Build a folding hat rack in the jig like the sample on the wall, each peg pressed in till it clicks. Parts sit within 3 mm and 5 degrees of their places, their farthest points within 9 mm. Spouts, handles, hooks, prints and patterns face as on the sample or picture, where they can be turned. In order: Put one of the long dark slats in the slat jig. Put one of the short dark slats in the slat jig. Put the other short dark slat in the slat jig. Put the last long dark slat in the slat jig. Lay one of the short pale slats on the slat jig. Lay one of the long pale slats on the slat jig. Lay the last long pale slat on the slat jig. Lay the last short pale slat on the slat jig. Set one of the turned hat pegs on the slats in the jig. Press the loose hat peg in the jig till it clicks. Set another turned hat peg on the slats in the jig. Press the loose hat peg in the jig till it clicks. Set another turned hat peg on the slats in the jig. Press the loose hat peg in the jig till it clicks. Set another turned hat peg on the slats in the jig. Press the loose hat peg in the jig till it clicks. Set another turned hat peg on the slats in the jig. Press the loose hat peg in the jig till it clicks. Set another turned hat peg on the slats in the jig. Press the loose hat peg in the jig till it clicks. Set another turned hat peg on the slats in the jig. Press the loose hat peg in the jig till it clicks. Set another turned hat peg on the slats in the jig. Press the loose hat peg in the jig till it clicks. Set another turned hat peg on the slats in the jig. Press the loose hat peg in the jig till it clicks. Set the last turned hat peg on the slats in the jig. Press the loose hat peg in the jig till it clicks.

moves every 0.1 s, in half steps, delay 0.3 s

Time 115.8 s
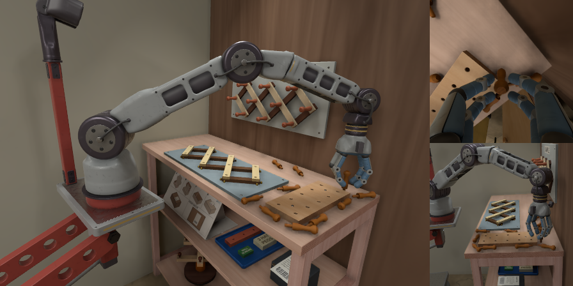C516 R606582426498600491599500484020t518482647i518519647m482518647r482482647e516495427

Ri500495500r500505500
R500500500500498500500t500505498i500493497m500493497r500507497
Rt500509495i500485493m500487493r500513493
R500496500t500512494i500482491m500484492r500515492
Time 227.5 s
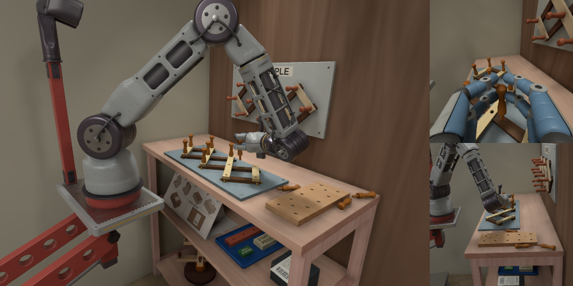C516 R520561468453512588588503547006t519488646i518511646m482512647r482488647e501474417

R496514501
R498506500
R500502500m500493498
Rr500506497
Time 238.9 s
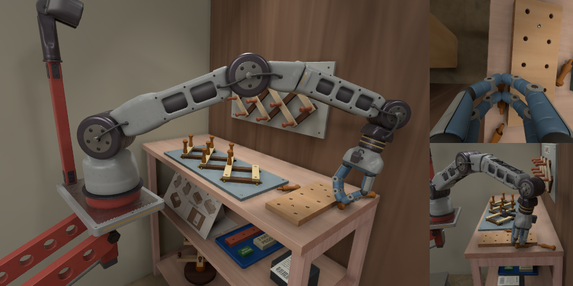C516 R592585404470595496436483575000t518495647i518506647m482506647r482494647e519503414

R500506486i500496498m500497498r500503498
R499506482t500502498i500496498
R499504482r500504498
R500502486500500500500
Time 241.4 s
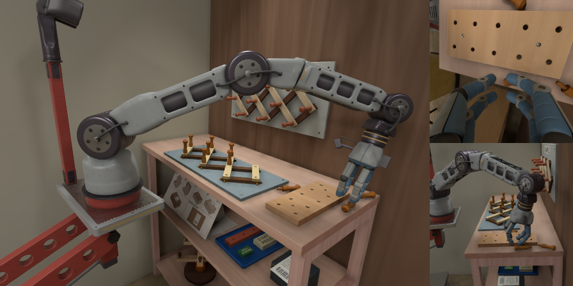C516 R592580401470595491575529560016t518484647i518516647m482516647r482484647e519502414

R500492500474574492500
R500494502474574492500
R498496502474576492500
R498496502474574490500
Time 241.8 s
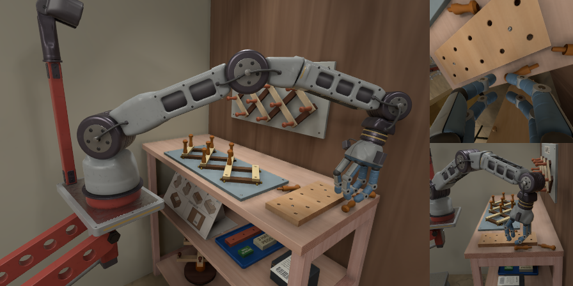C516 R592579401470595489595530504016t518484647i518516647m482516647r482484647e519501415

R500496502474572490500
R500500502478564491500
R500506500483552493500
R500508500489534496500
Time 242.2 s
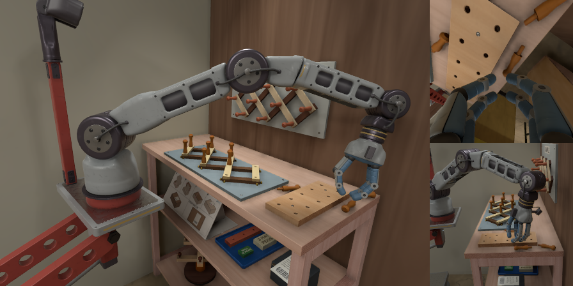C516 R592578401470595487583519448016t518484647i518516647m482516647r482484647e518501416

R500510500493518497500
R500508500
R500504500500502500500
hold
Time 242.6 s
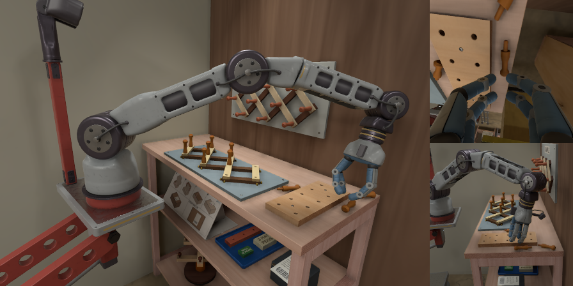C516 R592580401470595487566510425016t518484647i518516647m482516647r482484647e519502416

hold
hold
R502502502503500495500
R507502503510502488500
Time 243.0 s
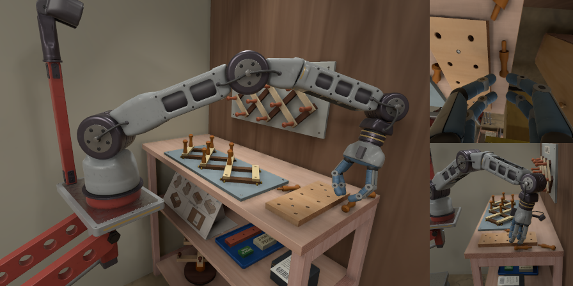C516 R592580401470595487565510425016t518484647i518516647m482516647r482484647e519502416

R509504507519502479500
R514510510528504469500
R516512510532506462500
R516516510534506462500
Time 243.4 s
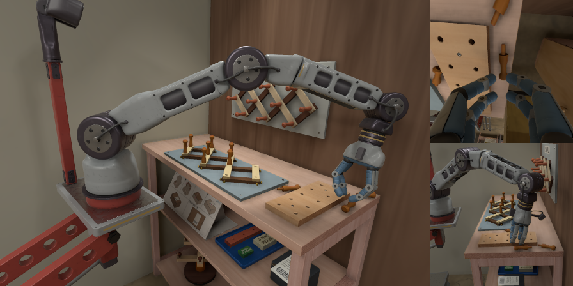C516 R594581402478597494565510425016t518484647i518516647m482516647r482484647e516497414

R514518510529504467500
R511522506523504476500
R505522503514502486500
R502522502
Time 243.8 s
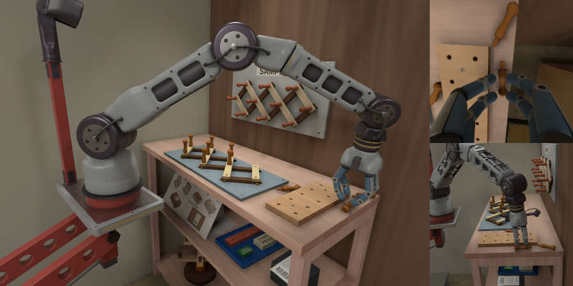C516 R598585405505598517565510425016t518484647i518516647m482516647r482484647e509486409

R500516502502500498500
R500512500
hold
Rm500501500
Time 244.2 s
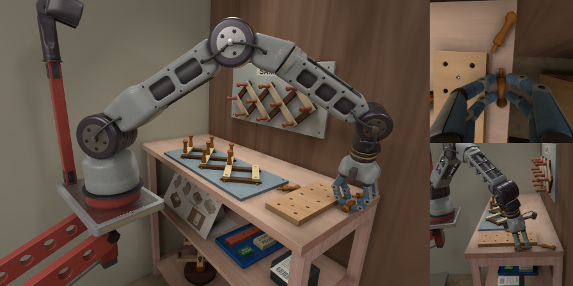C516 R599589406511597523565510425016t518484647i518516647m482516647r482484647e509486407

hold
hold
hold
hold
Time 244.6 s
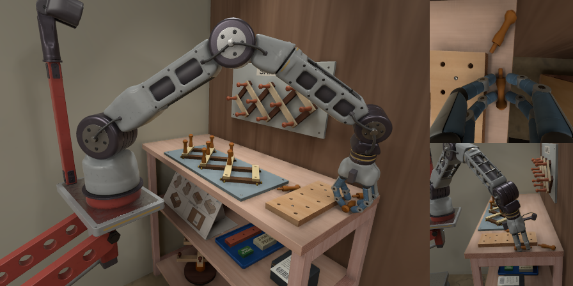C516 R599589406512597523565510425016t518484647i518516647m482515646r482484647e509486407

Rm500502501
hold
hold
hold
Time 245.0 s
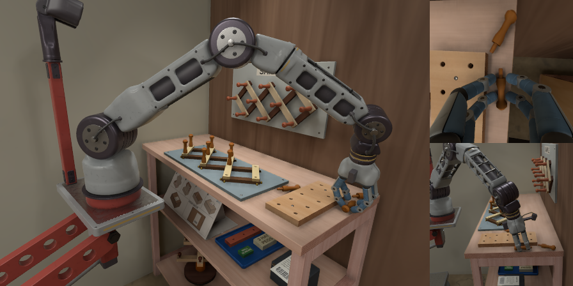C516 R599589406512597523565510425016t518484647i518516647m482515646r482484647e509486407

hold
hold
R500504500t500502500i500497500m500499501r500503500
Rt500505500i500495500m500496501r500505500
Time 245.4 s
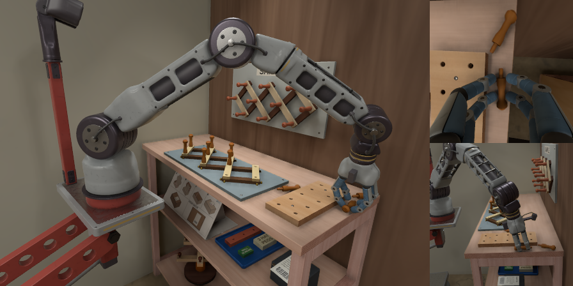C516 R599589406512597523565510425016t518484647i518516647m482515646r482484647e509486407

Ri500495500r500505500
Rt500501500i500498500m500499500r500502500
Rt500503498i500494497m500494497r500507497
Rt500508496i500487494m500486494r500514493
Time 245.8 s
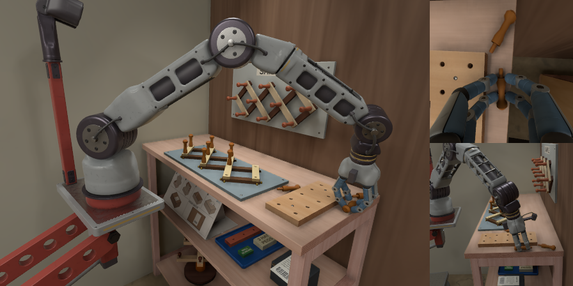C516 R599589406512597523565510425009t518488647i518512647m482514647r482487647e509486407

Rt500512494i500482491m500481491r500520490
hold
R498494500t500508497
R498484502500498500500t500507497i500483492
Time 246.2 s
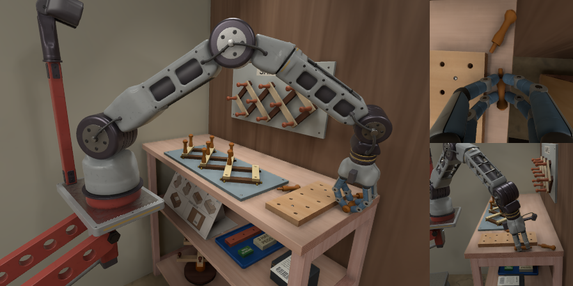C516 R599590406512597523565510425003t518491644i518510646m482512646r482489646e509486407

R493474509498496498500
R485468519497492496500t500502499i500494497m500489495r500513494
R473474533495486495500
R466486544493482493500
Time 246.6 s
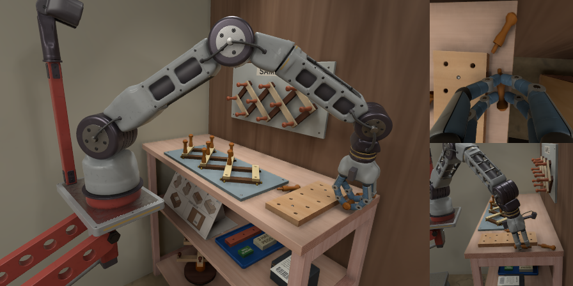C516 R598587407512597523566509425000t518494644i518505644m482512645r482489646e508484407

R466500544493482493500t500504498i500492496m500486494r500515493
R471510537493484493500t500505497i500490495m500484493r500517492
R483514521495490497500t500507497i500488494m500482492r500518491
R493510509500496498500t500506497
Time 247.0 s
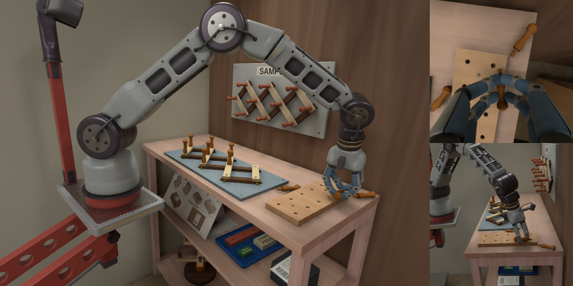C516 R592583415514597520575502434000t518493644i518505644m482512645r482489646e502476413

R498510502506498497500m500483492
R496510501513500492500
R496508499524500484500
R493506497531500479500i500489495
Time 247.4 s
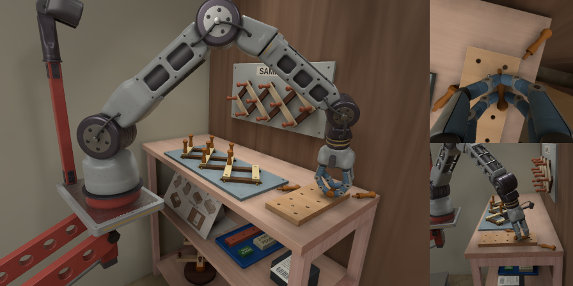C516 R590584418517597520578499437000t518493643i518505643m482511645r482489646e500474414

R495502493534500474500
R494500491536500472500t500505498i500491496m500484494r500516493
R494500491536500474500t500506497i500489494m500482492r500518492
R496500490534500474500
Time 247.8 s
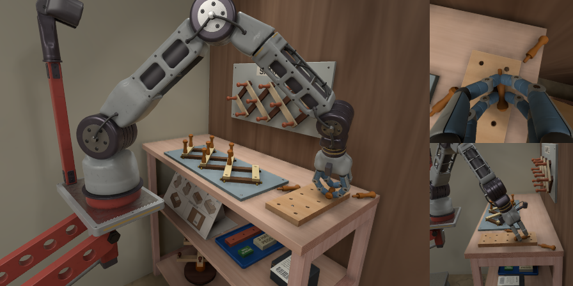C516 R589584418531587539578500437000t518493643i518505643m482512645r482489645e497472408

R497502492527500479500i500489495m500482492
R499502494518500485500
R502500498511500492500
R502498500t500501500i500498499m500491497r500509497
